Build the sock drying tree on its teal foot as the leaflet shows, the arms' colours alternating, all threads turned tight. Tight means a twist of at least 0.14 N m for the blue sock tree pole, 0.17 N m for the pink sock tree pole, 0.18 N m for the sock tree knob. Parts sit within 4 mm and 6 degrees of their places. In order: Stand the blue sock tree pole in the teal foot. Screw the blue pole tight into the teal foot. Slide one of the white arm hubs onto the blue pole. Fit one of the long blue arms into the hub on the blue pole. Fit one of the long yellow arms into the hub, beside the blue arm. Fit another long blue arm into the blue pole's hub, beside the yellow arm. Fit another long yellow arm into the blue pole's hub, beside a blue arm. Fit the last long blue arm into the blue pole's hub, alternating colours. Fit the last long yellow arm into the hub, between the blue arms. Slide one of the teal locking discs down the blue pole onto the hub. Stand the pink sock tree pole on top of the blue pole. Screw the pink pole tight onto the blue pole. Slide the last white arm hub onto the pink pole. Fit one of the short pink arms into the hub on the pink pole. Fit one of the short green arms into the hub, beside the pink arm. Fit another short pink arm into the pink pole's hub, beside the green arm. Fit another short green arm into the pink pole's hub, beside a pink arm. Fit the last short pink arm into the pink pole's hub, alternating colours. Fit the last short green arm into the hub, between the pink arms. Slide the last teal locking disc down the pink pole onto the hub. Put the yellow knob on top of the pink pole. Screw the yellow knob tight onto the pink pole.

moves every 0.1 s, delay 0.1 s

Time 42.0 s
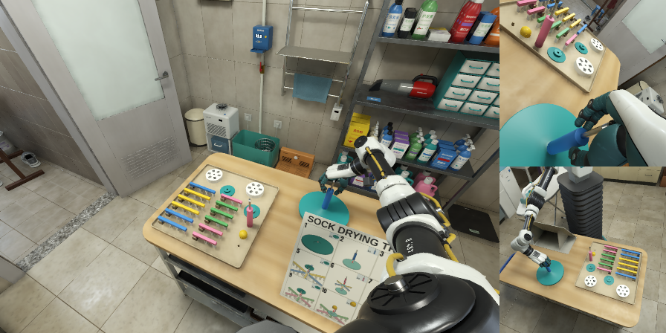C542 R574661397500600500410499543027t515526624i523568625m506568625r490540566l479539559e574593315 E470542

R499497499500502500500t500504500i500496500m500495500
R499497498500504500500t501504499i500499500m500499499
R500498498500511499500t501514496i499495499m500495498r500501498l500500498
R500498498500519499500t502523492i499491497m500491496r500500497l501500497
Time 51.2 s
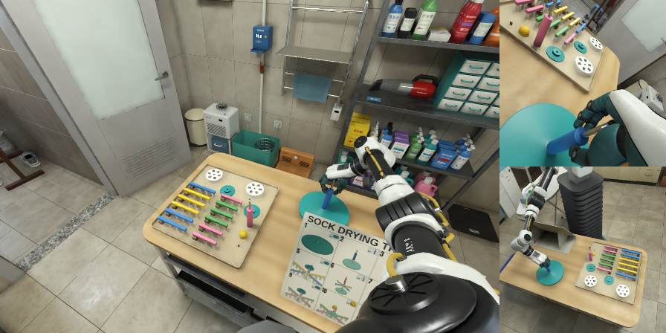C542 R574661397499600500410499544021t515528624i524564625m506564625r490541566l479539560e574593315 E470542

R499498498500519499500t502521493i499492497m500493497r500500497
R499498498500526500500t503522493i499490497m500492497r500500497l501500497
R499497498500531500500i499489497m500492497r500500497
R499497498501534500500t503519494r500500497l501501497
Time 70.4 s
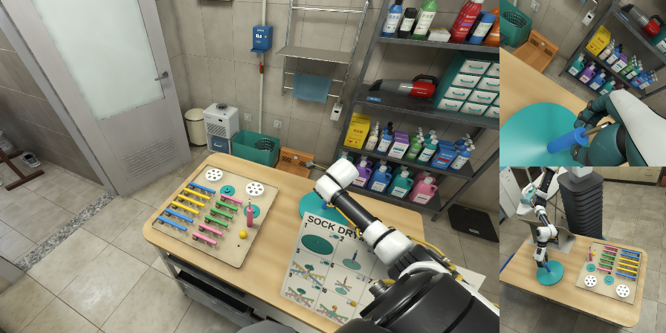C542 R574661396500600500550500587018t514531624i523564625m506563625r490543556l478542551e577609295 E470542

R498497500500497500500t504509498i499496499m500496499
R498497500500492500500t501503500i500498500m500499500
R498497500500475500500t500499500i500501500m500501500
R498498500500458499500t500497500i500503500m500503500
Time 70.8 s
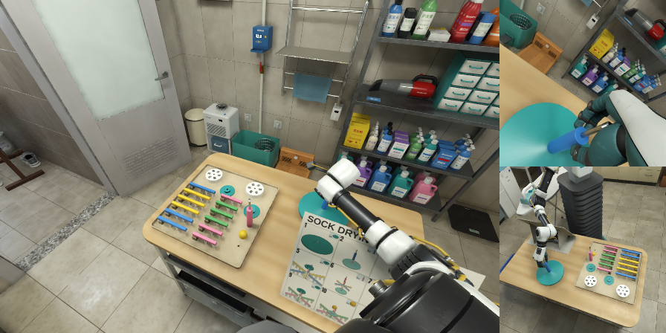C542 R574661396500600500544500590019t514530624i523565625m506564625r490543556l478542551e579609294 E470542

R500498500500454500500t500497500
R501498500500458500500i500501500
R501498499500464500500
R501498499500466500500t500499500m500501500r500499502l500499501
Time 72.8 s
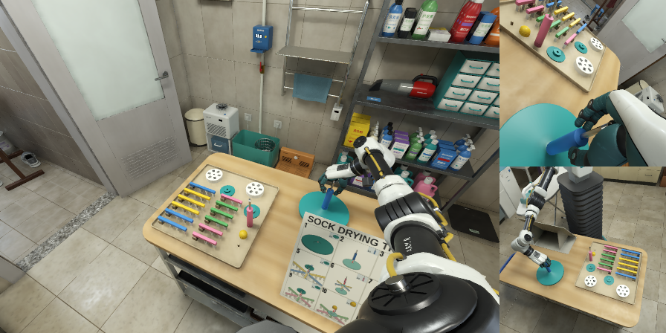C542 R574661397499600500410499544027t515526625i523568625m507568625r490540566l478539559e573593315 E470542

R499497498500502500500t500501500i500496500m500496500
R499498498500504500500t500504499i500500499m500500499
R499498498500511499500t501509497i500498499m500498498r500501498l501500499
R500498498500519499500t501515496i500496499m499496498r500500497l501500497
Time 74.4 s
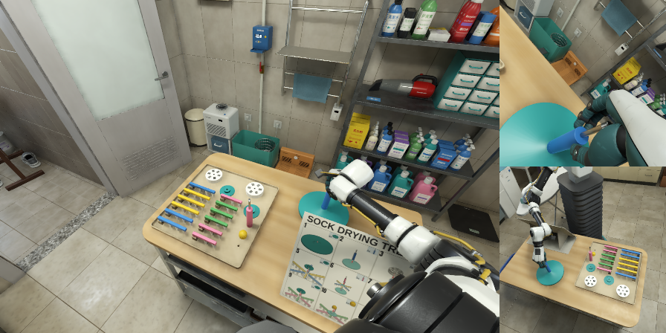C542 R574661397500600500522500598017t514531624i524564625m506562624r490541557l478541552e586602293 E470542

R498497500500525499500t503513496r500502499
Ri499494498
Rt504513497m500495498
hold
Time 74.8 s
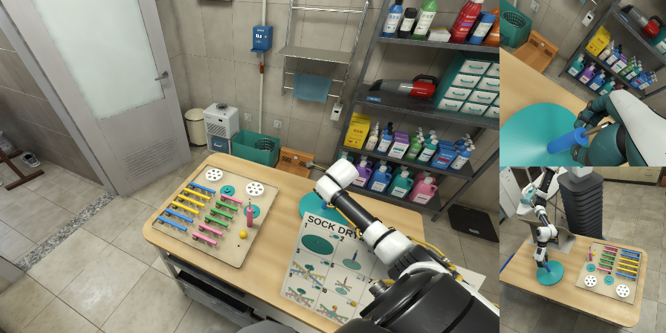C542 R574661396500600501550499587018t514530624i523564625m505562625r490543556l478542551e578609294 E470542

Rt503510498i499495499m500496499
R498497500500498500500t501503499i500498500m500499500
R498498500500492500500t500499500i500501500m500501500
R499498500499474500500t500497500i500503500m500503500
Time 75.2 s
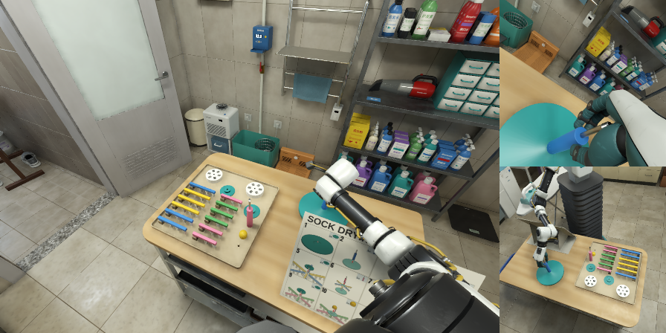C542 R574661397500600501548499587019t514529624i524564625m505563625r490543556l478542551e578609294 E470542

R499499500499458500500
R500498499500454500500i500501500
R501498499500459500500
R501498499500464500500
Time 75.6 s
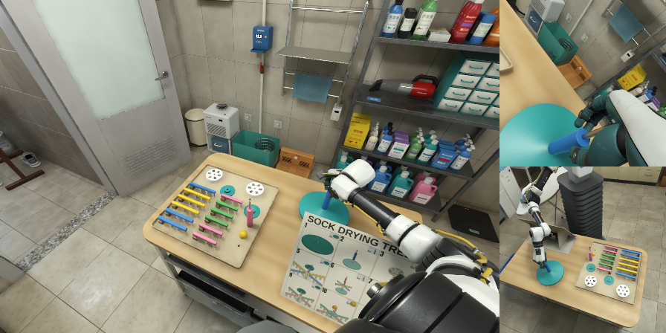C542 R574661397500600500494500600024t514527624i524567625m505566625r490543556l478542551e589598294 E470542

R501499499500466500500t500499500m500502500r500498503l501498502
R500498499500467500500i500501500l501498503
R499498499500468500500t501499500m501502500r500497504l501497503
R499497500500468500500t501499500r500499506l500499505
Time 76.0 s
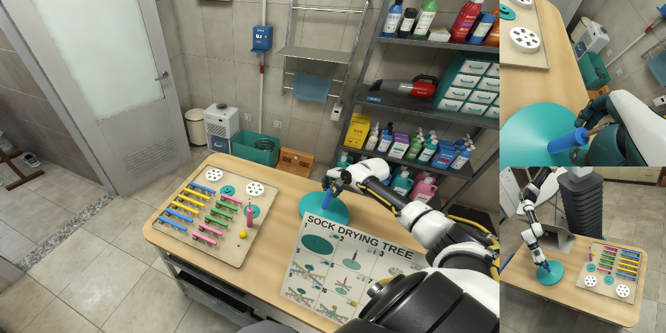C542 R574661397500600500457500590026t514526624i524567625m505567625r490541559l479540553e590594296 E470542

R499498499500468501500
R498498499500469501500r500500504
R498498499500470500500l500500502
R498498499500471499500r500500502
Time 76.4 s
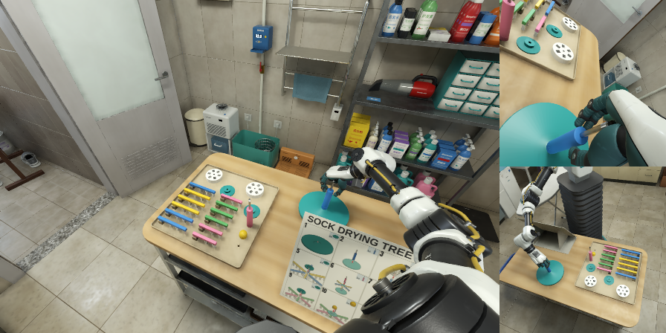C542 R574661397499600500424499565027t515526624i524567625m506568625r490540565l478539558e584594305 E470542

R498497498500477500500
R497497497500487500500l501500501
hold
hold
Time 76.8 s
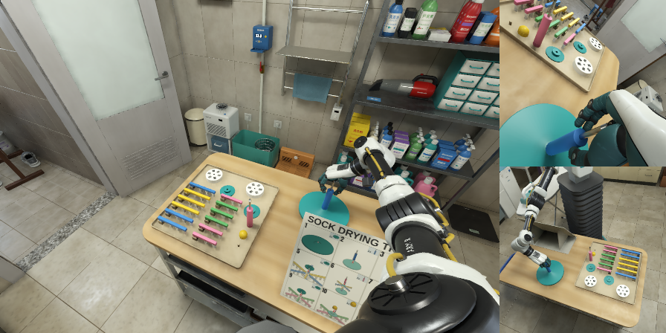C542 R574661397499600500410499544027t515526624i524567625m506568625r490540566l479539559e574593315 E470542

hold
hold
R499498498t500505500i500496500m500495500
R500498498
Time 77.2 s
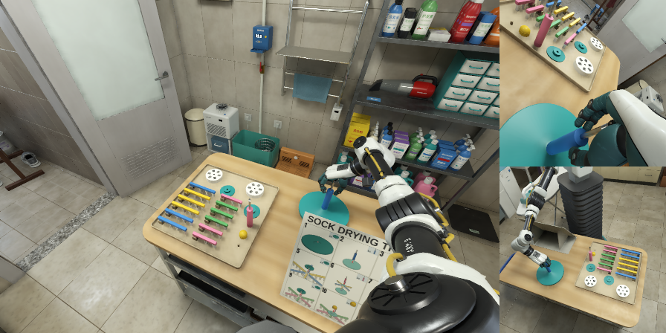C542 R574661397500600500410500544027t515526624i524567625m506568625r490540566l479539560e574593315 E470542

R500498498500502500500t500505500i500496500m500495500
R499497498500504500500t501503499i500500499m500500499
R499498498500511500500t501510497i499497499m500498498r500500498l500501498
R500498498500519500500t502516495i499494498m500495497r500500497l500500497
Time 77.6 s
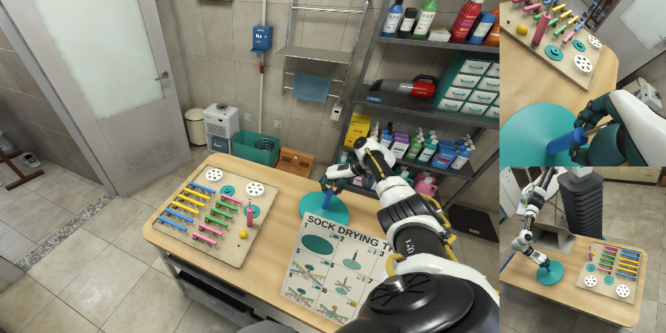C542 R574661397500600500412500547020t515529624i524564625m506564625r490540566l479539560e575593314 E470542

R500498498500526500500t502519494i499492498m499493498r500500497l501500497
R499497498500531500500t502519493i499491497m499493497r500500497l501500498
R498498498500534500500t503519494i498489497m500492497r500500497l501501498
R498498499501534500500r500500497l500500498
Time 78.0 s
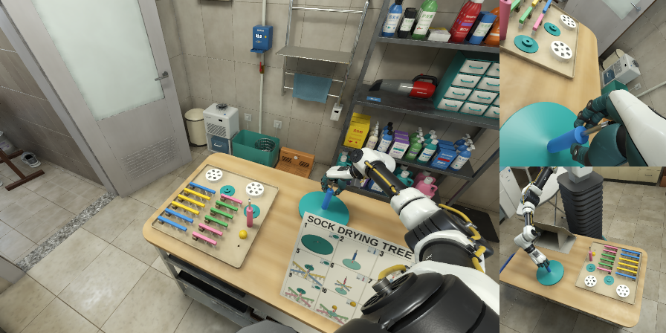C542 R575661397500600500433500575017t514531624i524564625m506562624r490540562l479539556e584594304 E470542

R498498499501533500500t503518494r500500497l500500498
R498498499500533500500t503517495i499491498m500493498l500500498
R498498499500534500500r500501497l500501498
R498498499500536500500t503516495m499494498l500501498
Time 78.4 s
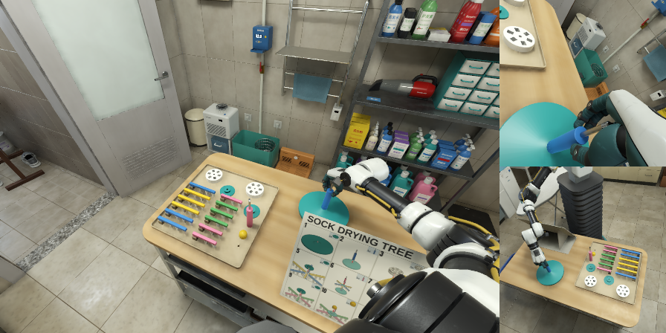C542 R574661397500600500471500596017t514531624i524564625m506562624r490540559l479540553e590594296 E470542

R498498499500537500500t503514496i498493498m499495498
R498498500500542500500t503513496i498494498m500496498r499501499l500501499
R499498500500548499500t504511497i499494498
R498498500500543499500r500501499
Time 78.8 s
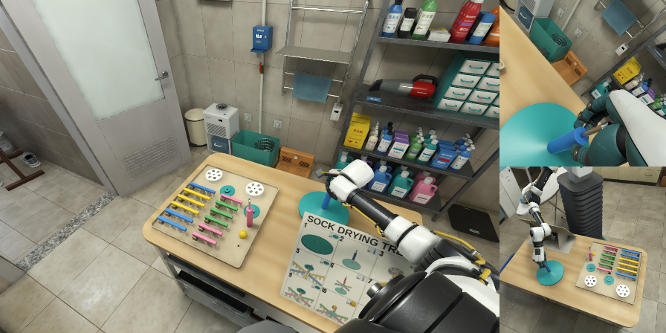C542 R574661397499600500522500598018t513530624i523564625m506562624r490541557l478541551e586601293 E470542

R498498500500525499500r500501499
Rm500496499
hold
hold
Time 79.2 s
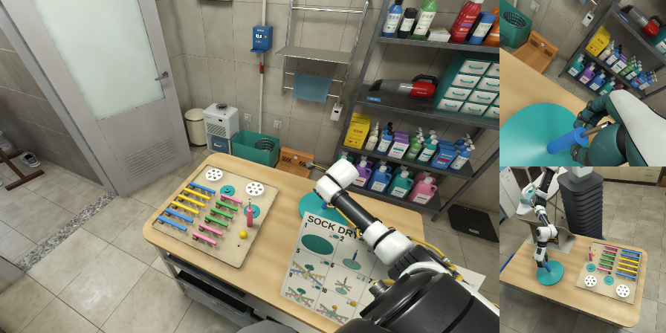C542 R574661397500600501550499587018t514530624i524563625m506562625r490542556l478541551e578609294 E470542

R499498500499498500500t502506499i499497499m500498499
R499498500499492500500t499500500i500499500m500500499
R499498500499475500500t500498500i500502500m500502500
R499499499500459500500t500497500i500504500m500504500
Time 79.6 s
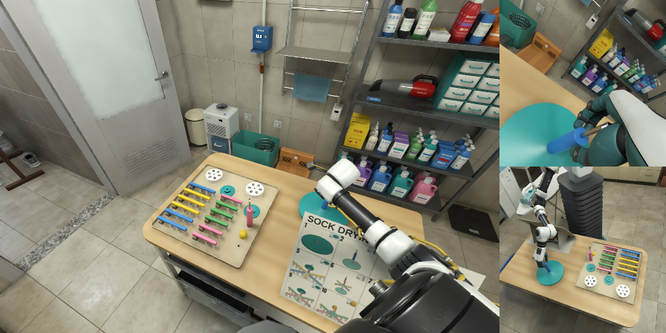C542 R574661397500600500544500590020t513529624i524564625m506563624r490542556l478541551e578609294 E470542

R500498499500455500500
R500498499500460500500i500502500
R500498499500464500500t501499500r500500503l500500502
R500499499500466500500m500501501r500499504l500499503
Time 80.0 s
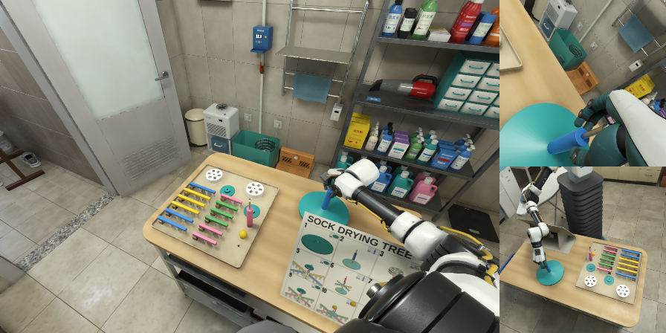C542 R574661397500600500490500599026t513526624i524568625m506567624r490542556l478542551e588599294 E470542

R500498499500467500500r500497504l501497504
R500498500500467500500r500499505l501498505
R500497499500467500500r500500504l500500503
R499498499500468501500t501500500r500501503l500500503
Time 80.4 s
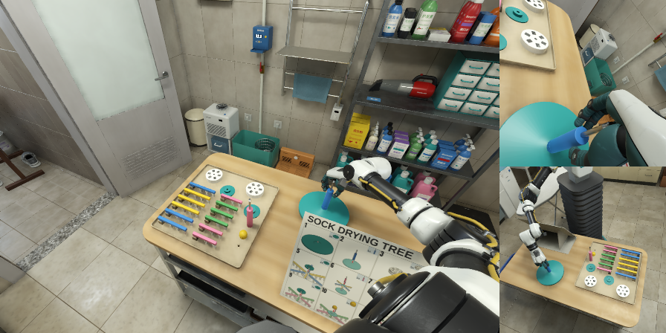C542 R575662397501600500444500583027t514526624i524568625m506568625r490541563l479539557e588593300 E470542

R498498499500470501500r500500502
R498498499500471500500r500500502
R498498499500472500500l500500501
R498497498500476500500
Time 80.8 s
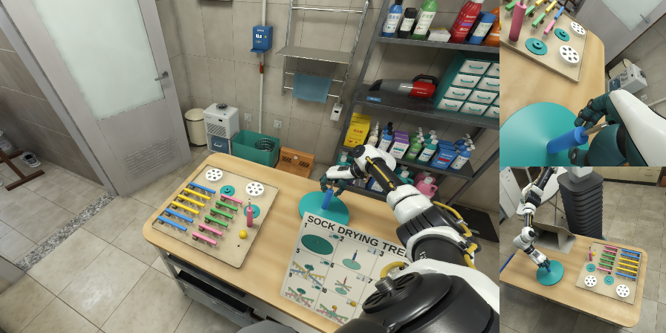C542 R575662397500600500417500555027t515526624i524568625m506568625r490541565l478539559e578594310 E470542

R497497497500485500500
hold
R499498497r500499500
hold
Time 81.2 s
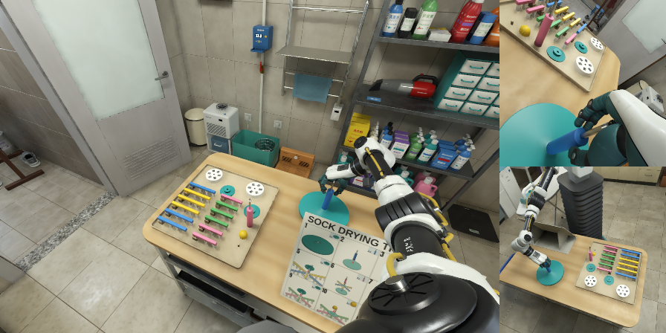C542 R574662397499600500410499543027t515526624i524568625m506568625r490541566l478539559e574593315 E470542

hold
Rt500504500i500497500m500496500
R499498497500501500500t500505500i500496500m500495500
R499498497500502500500t500505500i500496500
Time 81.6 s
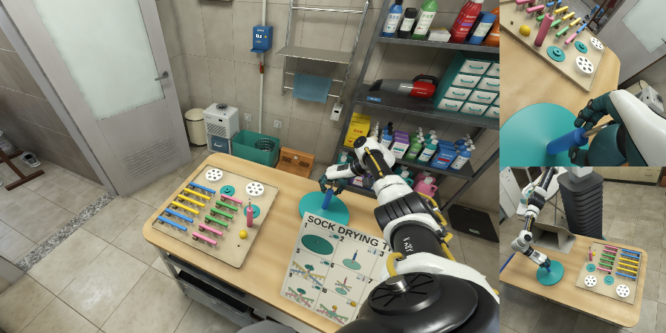C542 R574662397500600500410499544022t515528625i524565625m506564625r490540566l478539559e573593315 E470542

R499497498500504500500t500503499i499500500m500499499
R499497498500511499500t501509497i499497499m500496498r500501498l501500498
R499498498500519499500t502516495i499494498m500494497r500500497
R500498498500526500500t502517495i499493498m500494498r500500497l501501497
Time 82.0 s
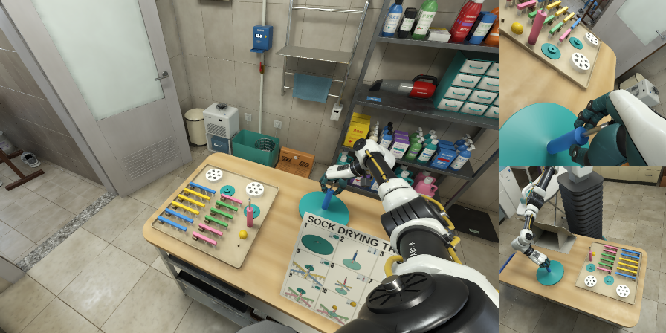C542 R575662397500600500415500552019t515530624i523564625m506563625r490540564l479539558e576594312 E470542

R499497498501531500500t502517495i499492498m500493497r500500497
R499497498501534500500t503518494i499491497m499492497r500500497l501500498
R498497498500534500500t503517495r500500497l500500498
R498497499500533501500t503516495r500500497l500500498
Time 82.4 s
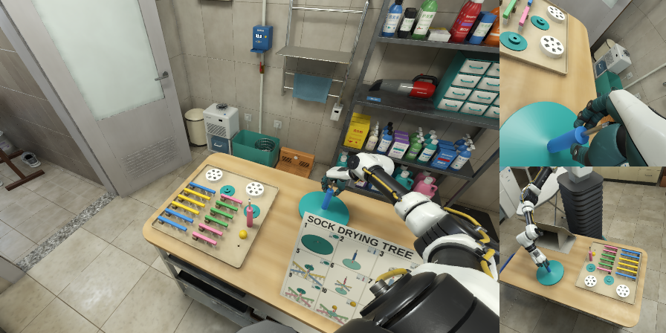C542 R574662397501600500442500582017t514531624i524564625m506563625r490540561l479540555e587593301 E470542

R498497499500533500500
R498497499501533500500t503515496i498492498m500493498r500501498l500501498
R498497499501535500500r500501498l500501498
R498497499501537500500t503514496i499493498m500494498
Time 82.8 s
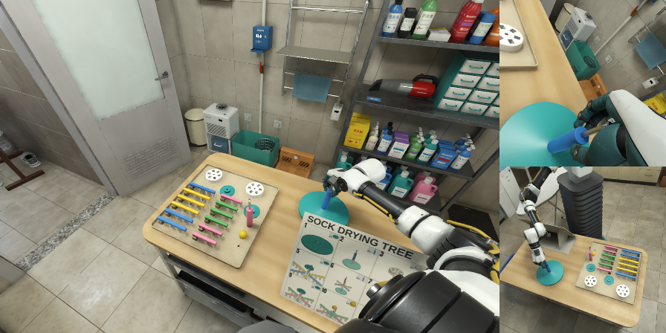C542 R574662396500600500482500598017t514531624i524564625m505562625r490541558l479540553e590595294 E470542

R499497499500542500500t503513496r499501499l500501499
R499497500500548499500t503511497i499493498m500495498l500501499
R499497500500542499500t503510497i499494498r500501499
R498497500500525499500r500501499
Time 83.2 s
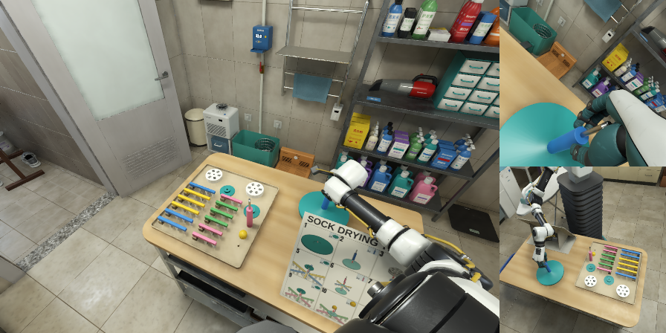C542 R574662396500600501537500593018t514531624i524564625m506563625r490542557l478542551e583605293 E470542

Rt503509497m501496498r500502499
Ri499495499
Rt504511497
Rt503509498i499496499
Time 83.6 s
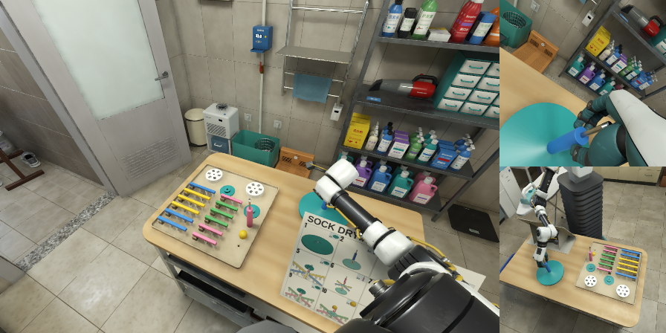C542 R574662396500600501550499587018t514530624i524564625m507563625r490543556l478542551e577609294 E470542

R499497500500498500500t501503499i500498499m500499499
R499497499500492500500t500499500i500501500m500501500
R499497499499475500500t500497500i500503500m500503500
R499498499499458500500i500503500
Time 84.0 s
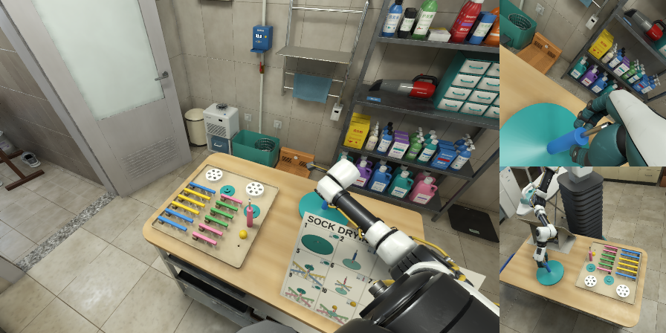C542 R574661396500600500538500592022t514528624i524565625m507565625r490543556l478542551e581607293 E470542

R500498499500454500500
R501498499501459500500i500500499
R500499499500464500500i500499500
R500499499499466500500t500499500i500500501m500502500r500499502l500499501
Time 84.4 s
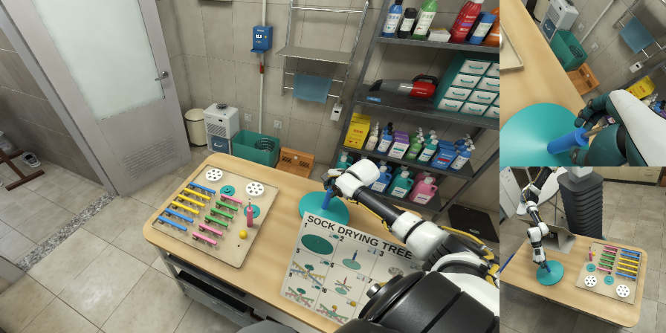C542 R574661397500600500488500599024t514527624i524567625m507566625r490543556l478542551e589598293 E470542

R499498499500467501500r500497503l500498504
R500498499500467501500t501499500i500501500r500499503l500499503
R500498499500468500500r500499506l501499505
R499498499500468500500
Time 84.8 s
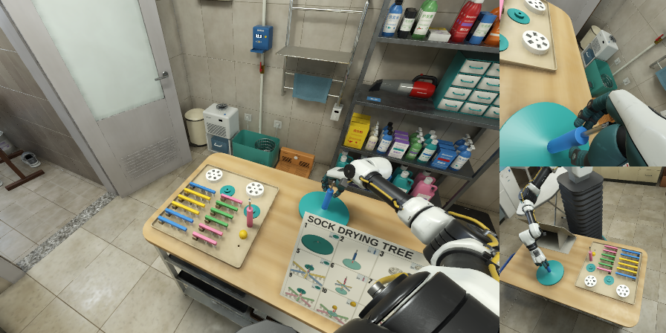C542 R575661397500600500447500585026t515526624i524567625m507568625r490541559l478540554e590593298 E470542

R498498499500470500500r500499505l501499504
R498497499500470500500r500499503l500500502
R498498499500471500500r500500502l500500502
R498498498500477500500r500500501
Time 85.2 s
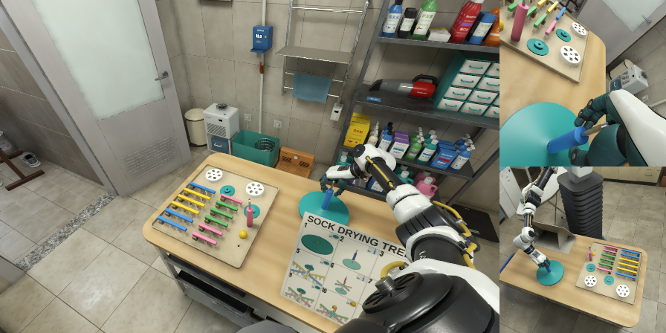C542 R575661397500600500418500558027t515526624i524568625m507568625r490540565l479539559e582594307 E470542

R497498497500487500500
hold
hold
hold
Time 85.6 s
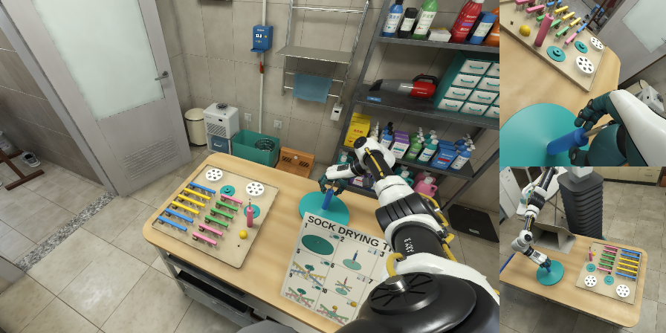C542 R574662397500600500410500544027t515526624i524568625m507568625r490540566l478539560e574593315 E470542

R499497498t500504500i500495500m500496500
hold
R499497498500502500500i500496500m500496500
R499498498500504500500t500503499m500499499
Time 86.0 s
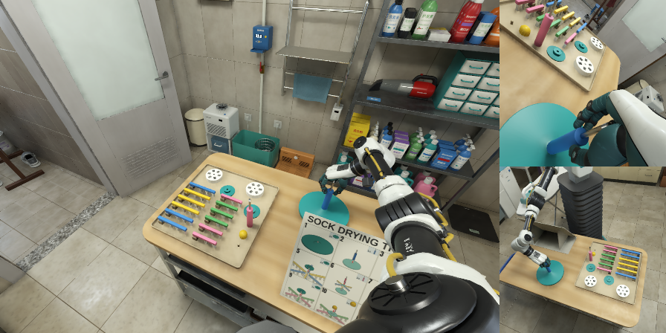C542 R574661397500600500410500544021t515528624i524564625m507564625r490540566l478539560e574593315 E470542

R500498498500511500500t501512497i499495498m499496498r500500498l500500498
R500498498500519500500t502517495i498492497m499493497r500500497l501500497
R500497498500526499500m500494498r500500497
R499497498501531499500t502516495i498491497m500494498r500500497l501501497
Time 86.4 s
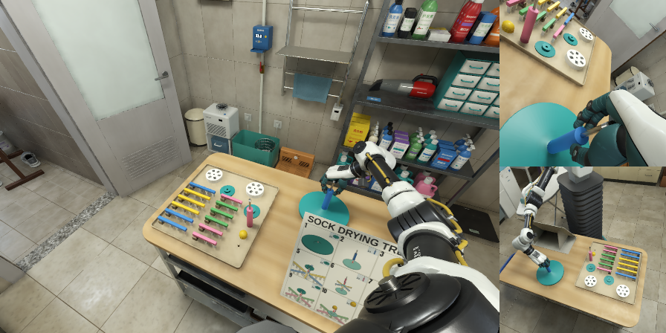C542 R575662397500600500419500559018t515530624i524563625m506563624r490540564l479539557e579594310 E470542

R499497498501534500500i499490497r500500497
R499497498501534501500t502513497i499492498m500495499r500500497l500500498
R499497499500533501500t502514496i499491498m500494498r500500497l500500498
R498497499500532500500t502513496l500500498
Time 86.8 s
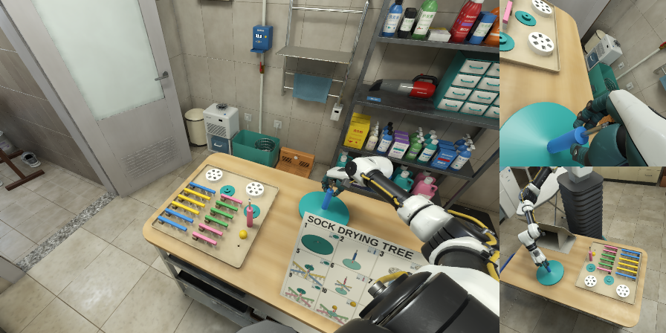C542 R574661396500600500452500588018t514531624i524564625m506563625r490540560l479540555e589593299 E470542

R498498499500533500500t502510497i498493498m500496498r500501497l500501498
R498497499501535500500t502509498m500496499l500501498
R499497499500537500500t503510497
R499497499500542500500t503511497r499501499l500501499
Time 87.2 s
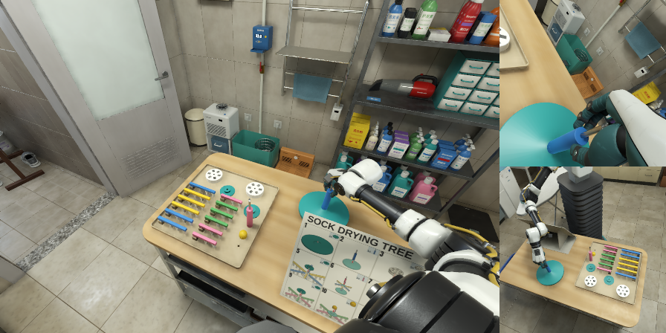C542 R574661396500600500494500600018t514530624i524563625m506563625r490541557l478541552e590597294 E470542

R499498500500548500500t503512497i499492498m500495498
R499497499500543499500i499493498r500502499
R498497499500526499500t502511497m500496498
hold
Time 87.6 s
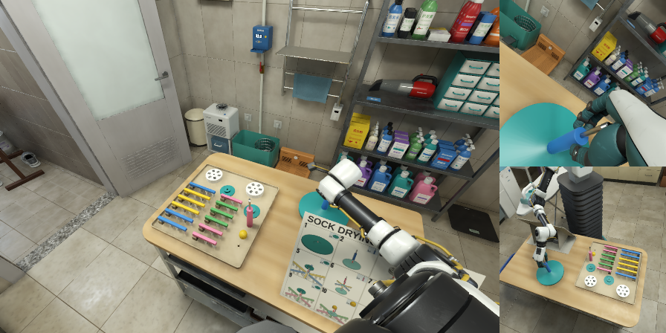C542 R574661396500600500547500588018t515530624i524563626m507563625r490542556l478542551e580608294 E470542

Rt503510497i499494498
Rt503508498m500497499
Rt503506499i499496499m500498500
hold
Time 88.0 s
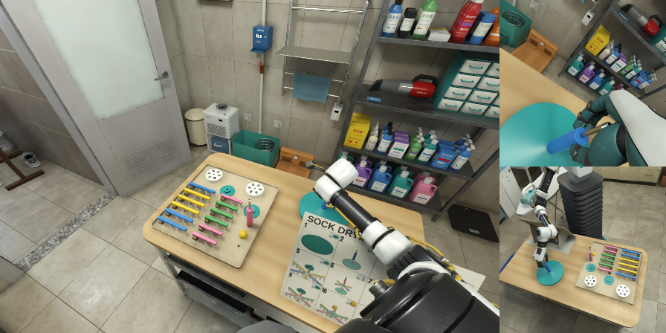C542 R574661396500600500551500586019t515530624i524564626m507563625r490543556l478542551e577610294 E470542

R499497500
R499497501
hold
Rr499500501
Rt503507498
hold
Rt502506498i499497499m500499499
